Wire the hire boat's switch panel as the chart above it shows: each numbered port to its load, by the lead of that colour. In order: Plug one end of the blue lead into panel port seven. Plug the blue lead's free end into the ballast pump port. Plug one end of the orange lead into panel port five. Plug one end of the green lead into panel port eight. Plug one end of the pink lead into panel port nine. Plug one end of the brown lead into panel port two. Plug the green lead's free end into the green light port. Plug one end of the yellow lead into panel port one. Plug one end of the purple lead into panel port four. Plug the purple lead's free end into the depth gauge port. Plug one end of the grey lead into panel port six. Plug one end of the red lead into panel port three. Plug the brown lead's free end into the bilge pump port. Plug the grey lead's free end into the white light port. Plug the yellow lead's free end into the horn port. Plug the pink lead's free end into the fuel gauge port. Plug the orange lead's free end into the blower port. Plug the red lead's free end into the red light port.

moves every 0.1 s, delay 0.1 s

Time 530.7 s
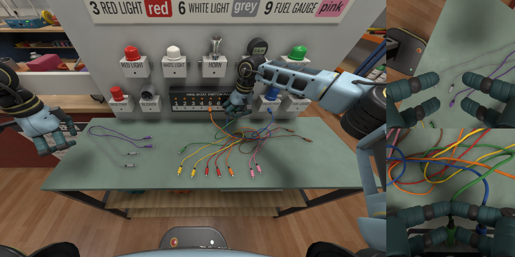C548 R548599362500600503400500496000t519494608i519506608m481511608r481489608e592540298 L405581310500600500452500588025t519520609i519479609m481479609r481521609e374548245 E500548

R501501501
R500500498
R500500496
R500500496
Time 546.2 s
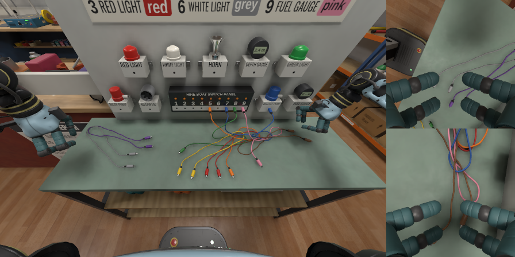C548 R617602348464593504483490598020t519482609i519518609m481518609r481482609e620547271 L405581309500600500452500588025t519520609i519479609m481479609r481521609e374549243 E500548

R502544521501525499500
R500528527501518499500
R500515526501510499500
R500508521
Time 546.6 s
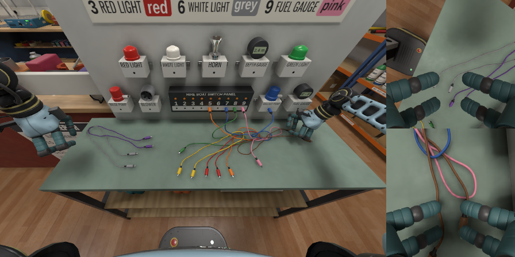C548 R618619356467593513510490599020t519482609i519518609m481518609r481482609e617552275 L405581309500600500452500588025t519520609i519479609m481479609r481521609e374549244 E500548

R500504512
hold
hold
hold
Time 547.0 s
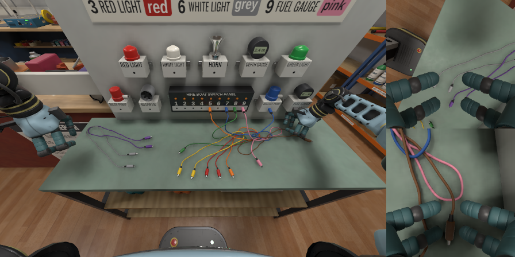C548 R618621361468594515513489599020t519482609i519518609m481518609r481482609e613554281 L405581309500600500452500588025t519520609i519479609m481479609r481521609e374549243 E500548

hold
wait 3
R499499498
hold
hold
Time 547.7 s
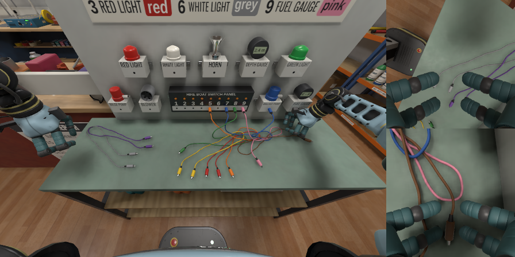C548 R618621361468594515513489599020t519482609i519518609m481518609r481482609e613554281 L405581309500600500452500588025t519520609i519479609m481479609r481521609e374549243 E500548

hold
R499504500501501500500
R499508501501502500500
R499512501
R499511500
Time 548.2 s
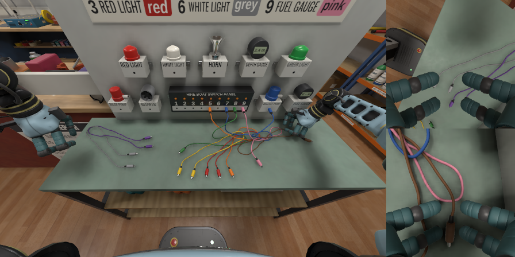C548 R618622361468594515513488598020t519482609i519518609m481518609r481482609e613554280 L405581309500600500452500588025t519520609i519479609m481479609r481521609e374549243 E500548

R500508499
hold
Rr500499502
Rr500498503
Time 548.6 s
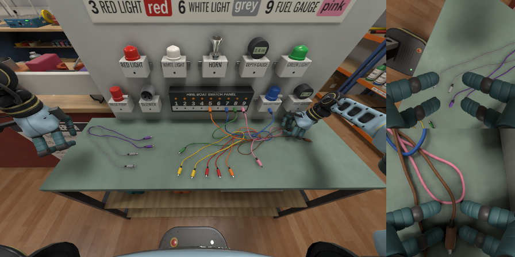C548 R618625361468593516515488598020t519482609i519518609m481518609r481484607e613556281 L405581309500600500452500588025t519520609i519479609m481479609r481521609e374549244 E500548

hold
Rr500497504
Rt500505500i500495501m500495500r500503503
R500502500501500501500i500495500r500503502
R500503500t500505500m500495500r500503502
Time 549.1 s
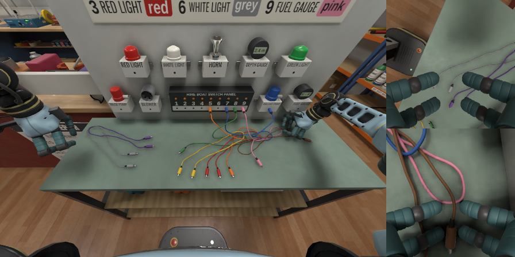C548 R618625361469594516515488598019t519483609i519518609m481518609r481484607e613556281 L405581310500600500452500588025t519520609i519479609m481479609r481521609e374548244 E500548

R500503500t500501500i500499500m500499500r500499502
R501504500500499501500t500502499i500497499m500497498r500501501
Rt500503498i500494497m500494496r500504499
Rt500504497i500493496m500493496r500505498
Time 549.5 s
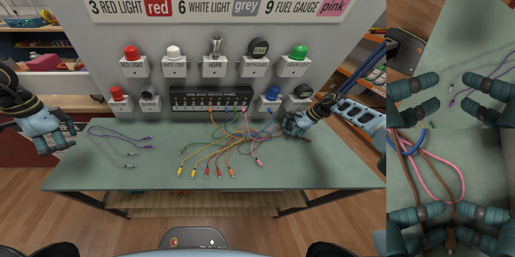C548 R618625362468593517515488598009t519488609i519513609m481513609r481488606e613556282 L405581310500600500452500588025t519520609i519479609m481479609r481521609e374548244 E500548

R500503500500500501500
R500503499t500502499m500493497r500504499
hold
Rt500501500i500499500
Rt500497503i500504504m500499502r500500504
R503503497499496499500t500497503
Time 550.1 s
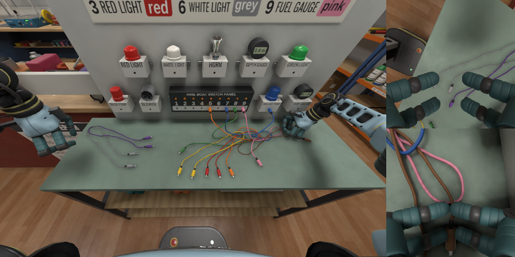C548 R618625362468593517515488598000t519492606i519507605m481512608r481489606e613556282 L405581310500600500452500588025t519520609i519479609m481479609r481521609e374548244 E500548

R506503495497491496500r500500505
R511505493496486493500m500498501
R515506491494482489500m500497500r500500504
R518507490494483485500m500496500
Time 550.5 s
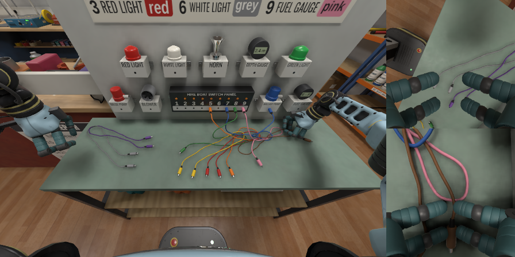C548 R620625360472595511503490599006t519489609i519511609m481513610r481489608e611556284 L405581310500600500452500588025t519520609i519479609m481479609r481521609e375548244 E500548

R519509490494486481500r500499504
R518510491496490481500
R516510492497493483500m500495499
R512509493498495489500
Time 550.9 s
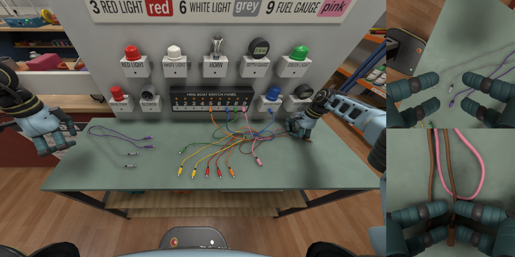C548 R626626358489599503487496599006t519489609i519511609m481513610r481489609e610554286 L406581310500600500452500588025t519520609i519479609m481479609r481521609e375548244 E500548

R509508495498498494500m500495499
hold
R504507497m500494499r500499502
hold
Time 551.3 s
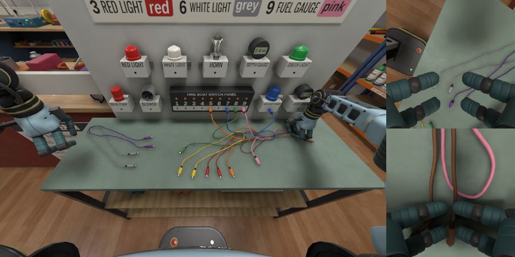C548 R628627357500600501483499599006t519489609i519510608m481513610r481489610e611553285 L406581310500600500452500588025t519520609i519479609m481479609r481521609e375548244 E500548

Ri500501502
Rt500505500i500496501m500497499r500500501
R503508497m500499499r500501500
R503509497t500505500i500495501
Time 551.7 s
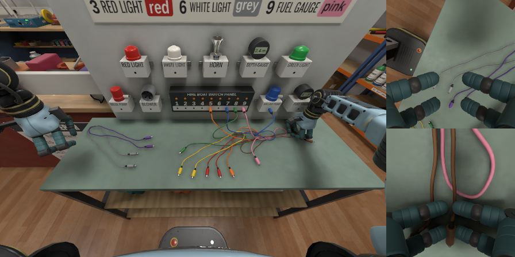C548 R628627357500600501483499599004t519490609i519510609m481512610r481488610e611553285 L406581310500600500452500588025t519520609i519479609m481479609r481521609e375548244 E500548

R503510497t500505500i500496501
R503511497499500500500t500505500i500496500m500500501r500500501
Rt500505500i500500501
Rt500502500
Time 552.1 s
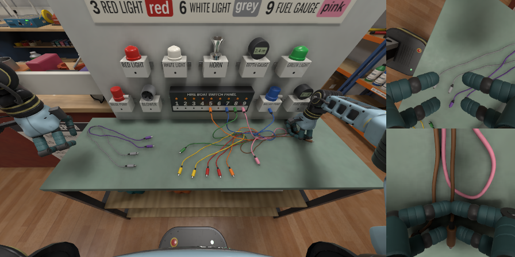C548 R628627357500600501483499599000t519495609i519507609m481513609r481489609e611553286 L406581310500600500452500588025t519520609i519479609m481479609r481521609e375548244 E500548

Rt500503497i500495496m500495497r500505497
Rt500505495i500490493m500490494r500509494
Rt500507494i500487491m500487492r500512492
hold
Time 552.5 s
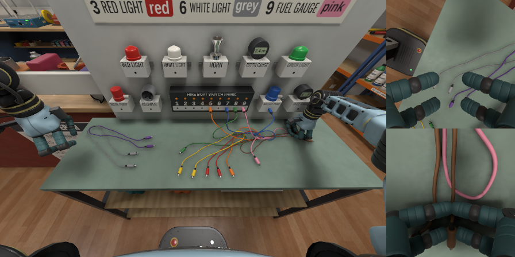C548 R628627357500600500483500599000t519496607i519507607m481513607r481490607e610554286 L406581310500600500452500588025t519520609i519479609m481479609r481521609e375548244 E500548

R503505494
R503498489499499500500
R503485481499497500500
R502469475500494501500
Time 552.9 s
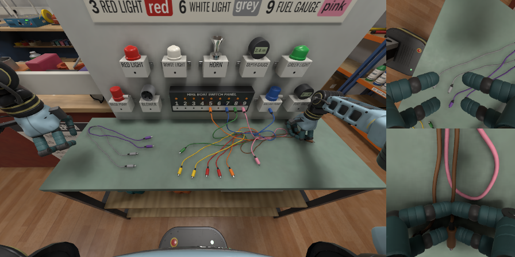C548 R628627356500600500483500599000t519496608i519507607m481512607r481490607e611553284 L406581310500600500452500588025t519520609i519479609m481479609r481521609e374548244 E500548

R501447478500491501500
R498432483500489500500
R490430488500487500500e508477484
R478438489499486500500e505479486
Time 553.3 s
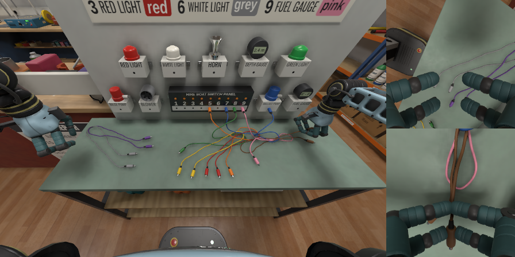C548 R628610349500600500473499596000t519496608i519507608m481512608r481489608e618546274 L405581309500600500452500588025t519520609i519479609m481479609r481521609e374549244 E500548

R458457482499480500500
R440474475499473500500
R428486469500469500500
R423491468500467500500
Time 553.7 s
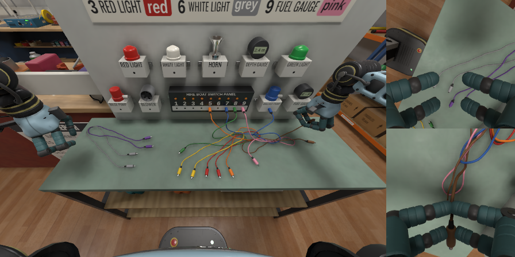C548 R614596342501600501450500587000t519496608i519507608m481512608r481489608e621541267 L405581309500600499452500588025t519520609i519479609m481479609r481521609e374548243 E500548

R421494471499468501500
R420496475499468501500e495492508
R419497483499469501500e489488519
R419497489500470501500e482483528
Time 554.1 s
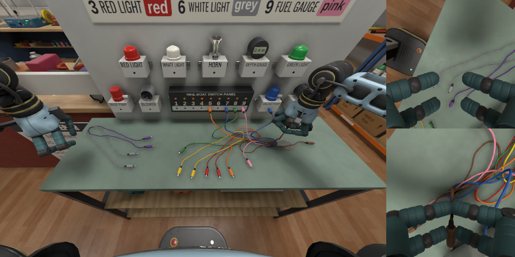C548 R587594334501600501422500562000t519496608i519507608m481512608r481489608e622541264 L405581310500600500452500588025t519520609i519479609m481479609r481521609e374548244 E500548

R418498493500471501500
R417498495500472501500
R417499496500474501500
R417498497500476501500
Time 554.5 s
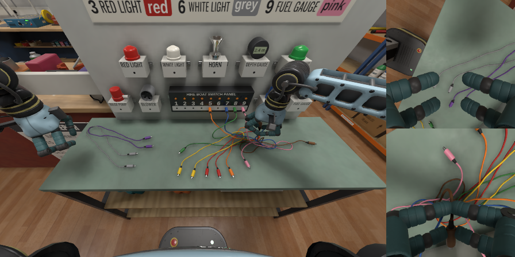C548 R560593332501600501406501533000t519496608i519507608m481512608r481489608e615535275 L405581309500600500452500588025t519520609i519479609m481479609r481521609e374548244 E500548

R417499499500478501500
R417499502501481502500e444489541
R416499507501485502500
R416499511501489502500
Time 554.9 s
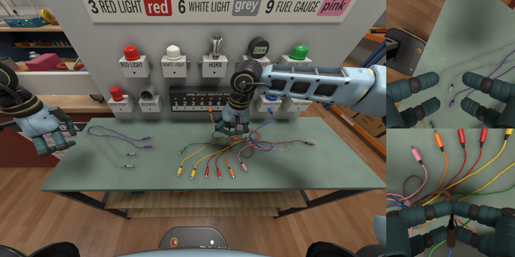C548 R535593332501600501401501511000t519496608i519507608m481512608r481489608e599531290 L405581309500600500452500588025t519520609i519479609m481479609r481521609e374548243 E500548

R416499513501493501500
R418500515
R429504518502501501500
R445509523502505502500
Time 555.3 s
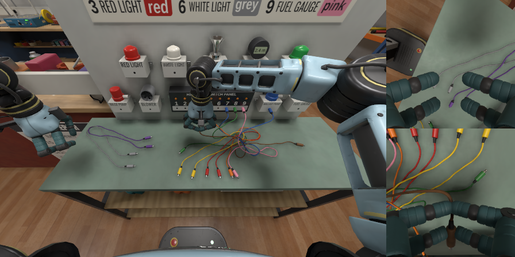C548 R504593337501600501400501501000t519496608i519507608m481512608r481489608e575530301 L405581309500600500452500588025t519520609i519479609m481479609r481521609e374548243 E500548

R468514530502502502500
R486517534501497502500
R497514530501494501500
R501509523
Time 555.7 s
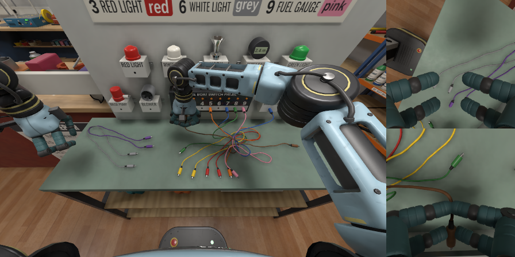C548 R493598347500600501400500502000t519496608i519507608m481512608r481489608e558535304 L406581309500600500452500588025t519520609i519479609m481479609r481521609e374548243 E500548

hold
R501501505
hold
hold
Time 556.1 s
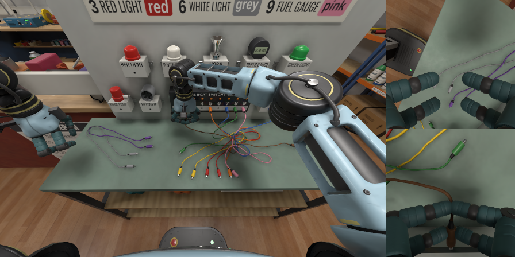C548 R493600352500600502400500499000t519496608i519506608m481512608r481489608e554538304 L406581309500600500452500588025t519520609i519479609m481479609r481521609e374548243 E500548

R501499499501500500500
hold
hold
hold
hold
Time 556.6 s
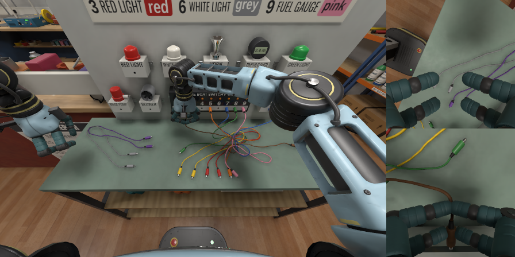C548 R493600352500600503400500499000t519496609i519506608m481512608r481489608e554538304 L406581309500600500452500588025t519520609i519479609m481479609r481521609e374548243 E500548

hold
R501500500
hold
hold
R502499499
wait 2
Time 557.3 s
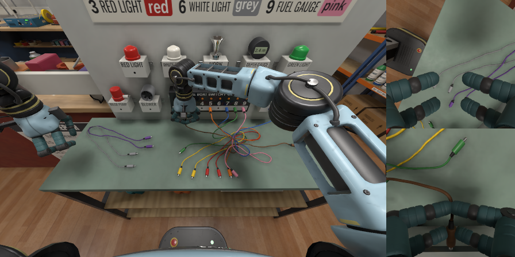C548 R493600352500600503400500499000t519496609i519506608m481512608r481489608e554538304 L406581309500600500452500588025t519520609i519479609m481479609r481521609e374548243 E500548

hold
R500499502
R499498506500499501500
R498498511
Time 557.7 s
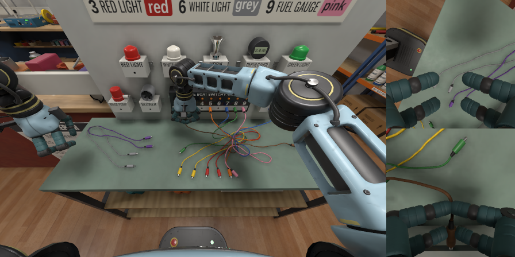C548 R493599353500600502400500499000t519495609i519506608m481512608r481489608e554538304 L406581309500600500452500588025t519520609i519479609m481479609r481521609e374548243 E500548

R498498514500499500500
R499498513500499500500
R500498509
R500498504
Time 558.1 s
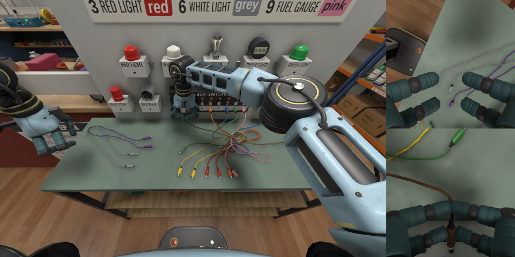C548 R492599357500600502400500498000t519495609i519506608m481512608r481489608e549540304 L406581309500600500452500588025t519520609i519479609m481479609r481521609e374548243 E500548

hold
hold
hold
R501500501t500509492i500486489m500487490r500513489
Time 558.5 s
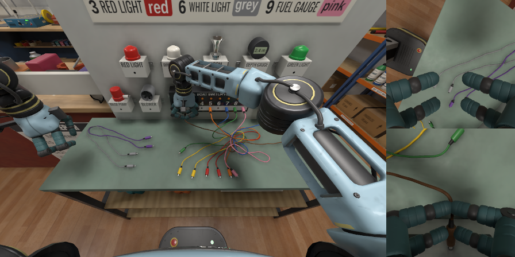C548 R492599358499600502400499497000t519495609i519506608m481511608r481490608e548541304 L406581309500600500452500588025t519520609i519479609m481479609r481521609e374548244 E500548

Rt500511489i500483484m500484486r500517485
Rt500512489m500483485
R502499501i500483484m500484486
R501499502500501500500t500510491i500485487m500486489r500515488
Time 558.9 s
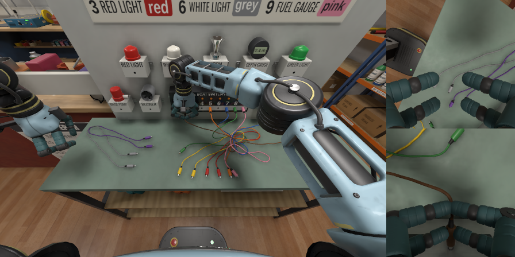C548 R492599358499600502400499497000t519496609i519506608m481510607r481491608e548541304 L406581309500600500452500588025t519520609i519479609m481479609r481521609e374548244 E500548

R501499503
R501500505
R502500508t500511490i500484486m500486488r500515487
R502501511
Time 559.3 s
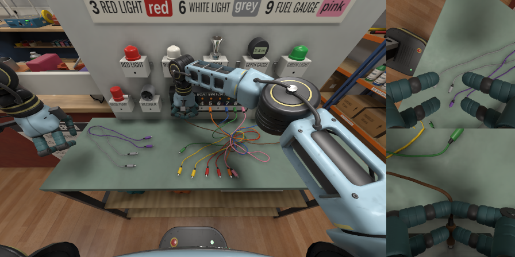C548 R492599359500600502400500498000t519496609i519506608m481510607r481491608e547541304 L406581310500600500452500588025t519520609i519479609m481479609r481521609e374548244 E500548

R502501514i500483485m500485487r500516486
R502501513t500512490i500483484r500517485
Ri500482483m500485487r500517484
R501501501500500500500
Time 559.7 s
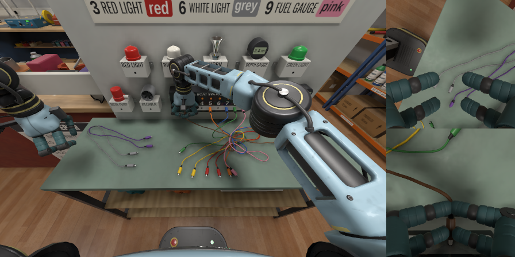C548 R492599361499600502400500498000t519496608i519506608m481509607r481490609e544543304 L406581310500600500452500588025t519520609i519479609m481479609r481521609e374548245 E500548

hold
hold
Rt500512489
hold
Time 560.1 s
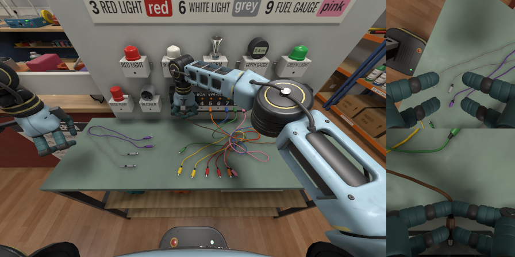C548 R492599361499600502400500498000t519496609i519506609m481509607r481490609e544542304 L405581310500600500452500588025t519520609i519479609m481479609r481521609e374548244 E500548

Rt500511491i500484486m500487489r500515486
R501499501501500500500t500509493i500486489m500489492r500513489
R501498502502500500500t500508494i500488490m500490493r500512491
R501497502503500500500i500488491m500491494r500511492
R501497502504501500500t500507494i500489491m500492494r500510492
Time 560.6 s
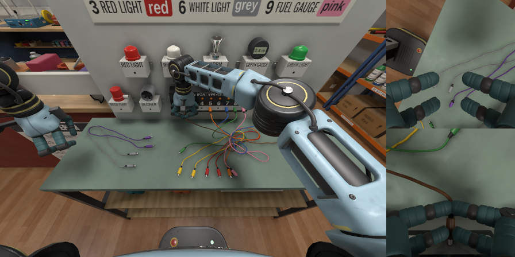C548 R492599361500600504400500498000t519496609i519506609m481509607r481490609e545542304 L405581310500600500452500588025t519520609i519479609m481479609r481521609e374548244 E500548

R502496503504501500500t500507495i500490492m500493495r500510492
R502496502504500500500
R502496502503500500500i500490493r500509493
R502496502t500506495m500494495
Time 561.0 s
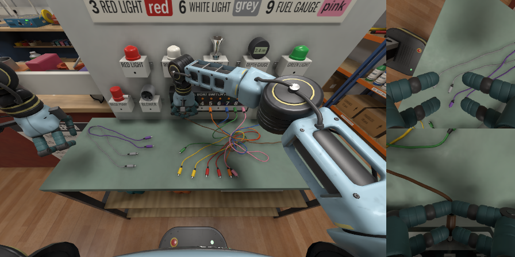C548 R492598361500600508400500498000t519496609i519506609m481509608r481490609e547540304 L406581310500600500452500588025t519520609i519479609m481479609r481521609e374548244 E500548

hold
R501498499501500500500m500497498r500504497
Rt500506496m500497499
Rr500504498
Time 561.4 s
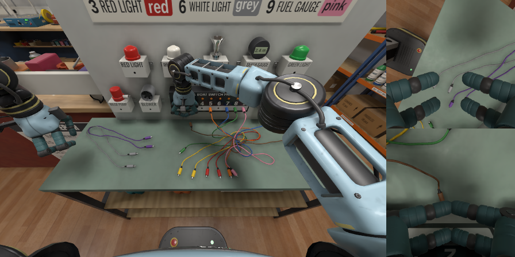C548 R492598362500600509400500498000t519496609i519506609m481506605r481495606e548539303 L406581309500600500452500588025t519520609i519479609m481479609r481521609e374548243 E500548

hold
hold
Rt500503497i500494496m500500501r500501499
Rt500501499i500498498m500503502r500497501
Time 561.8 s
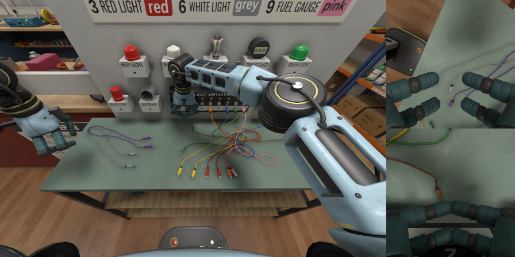C548 R492598362500599510400500498000t519496609i519506609m481507606r481495607e548539303 L406581309500600500452500588025t519520609i519479609m481479609r481521609e374548243 E500548

R501499498t500500499m500503502
R501499493499500500500t500496499i500503499m500505501r500495501 Lt500498499i500503499m500503499r500497499
R502497486498500500500t500489500i500510500m500509502r500491502 L503499500500499500500t500498500i500503500m500502500r500497500
R503493474497498500500t500486500i500515501m500511502r500488502 L511500503500496500500t500497498i500504498m500504498r500496498
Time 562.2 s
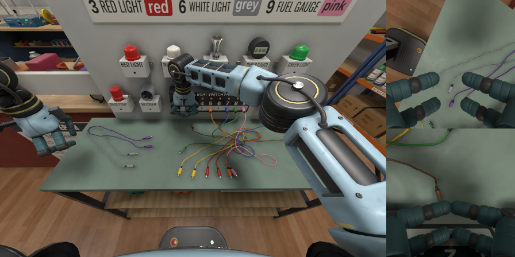C548 R492597361500600510400500498000t519493609i519508609m481510608r481491608e548539303 L406581309500600500452500588023t519519609i519480609m481480609r481520609e374548243 E500548

R506488462495494500500t500487500i500513500m500509501r500490501 L523502507500492500500t500500501i500500501m500500501r500500501
R513481450494485500500i500508500 L542504514500485500500t500500501i500500501m500500501r500500501
R521475443494476499500t500497500 L558506521501479500500t500500501
R535473444494469499500i500501500 L571507525501474500500e523455549
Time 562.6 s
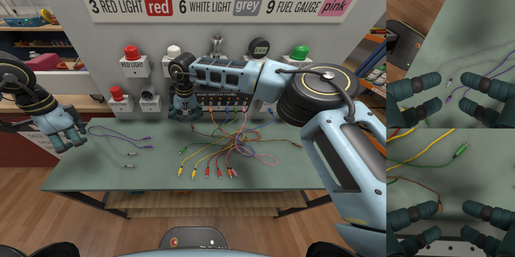C548 R493594350500600506400500492026t519479609i519521609m481520609r481480609e557535304 L412582312500600499445500583021t519519609i519482609m481482609r481518609e376544247 E500548

R549476450495466499500 L577507526501472500500e531454554
R564483459496465499500t500501500i500499500 L580508524501471499500e539459556
R575489468497466499500 L582508522501471499500e546464555
R581493473498467499500 L583509520501471498500e553471553
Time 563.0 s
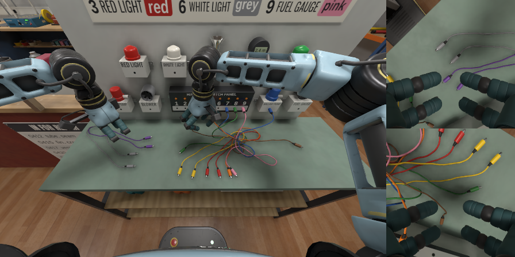C548 R510586332499600501413500451027t519479609i519521609m481521609r481479609e578529300 L439585322498600499419499559020t519518609i519482609m481481609r481518609e385529265 E500548

R583494476498467499500 L583508520501470499500
R584495476499467499500 L582508523502470498500
R583495477499467499500 L581508526502471499500
R583495477499467498500 L578508533502472498500
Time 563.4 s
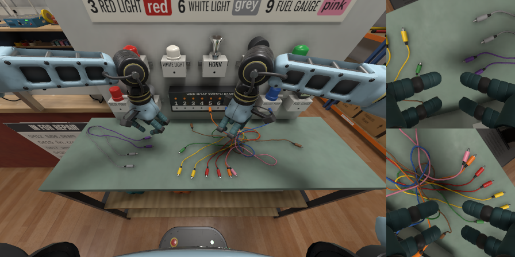C548 R538584324499600501437500422026t519479609i519521609m481521609r481479609e602532288 L466588330498600499404499528020t519518609i519482609m481481609r481518609e404519283 E500548

R582494478499467498500 L575509537501474498500
R580495478499468498500e540519441 L569512539501475498500
R576495479499469499500 L561519536502478499500
R562496482499475499500 L545535527502483499500
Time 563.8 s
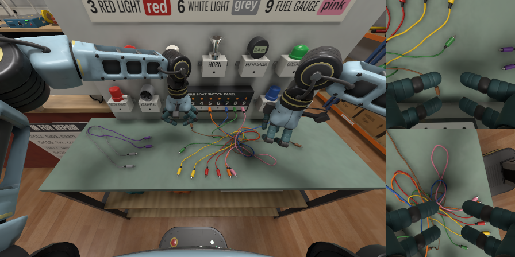C548 R565582317499600501471501404026t519479609i519521609m481521609r481479609e620539268 L491591342499600498400499497020t519518609i519482609m481481609r481518609e428521296 E500548

R545497486499481499500 L528551517502490499500
R525497492499489498500 L512563510502495499500
R510498496 L503566509
L500555515
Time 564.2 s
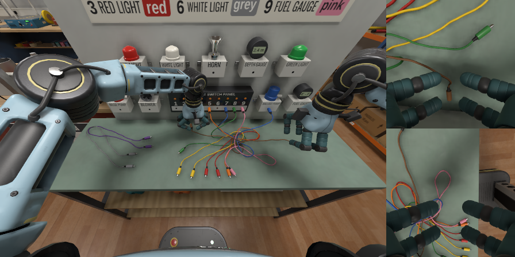C548 R580582313499600500492500400026t519479609i519521609m481521609r481479609e625545255 L500609349499600499401499485020t519518609i519482609m481481609r481518609e443531302 E500548

L499540521
L499524522
L499513518
L498506511
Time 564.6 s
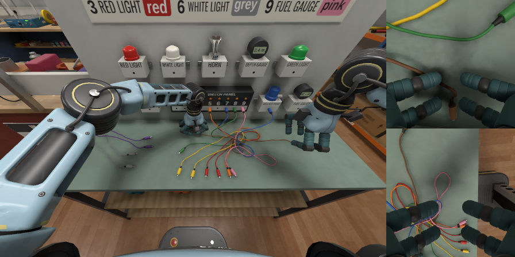C548 R581582313500600500492500400026t519479609i519521609m481521609r481479609e626545254 L501622355499600499401499485020t519518609i519482609m481481609r481518609e449542304 E500548

hold
R499499499
hold
hold
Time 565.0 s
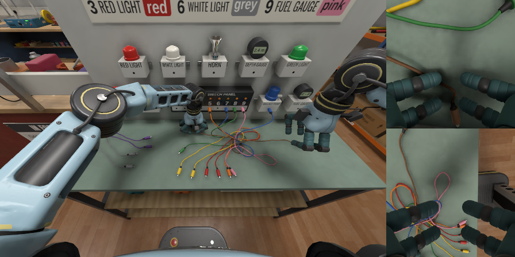C548 R581581313500600500492500400026t519479609i519521609m481521609r481479609e626545254 L501623358499600500401499485020t519518609i519482609m481481609r481518609e451545304 E500548

hold
hold
R497499499 L497499499
hold
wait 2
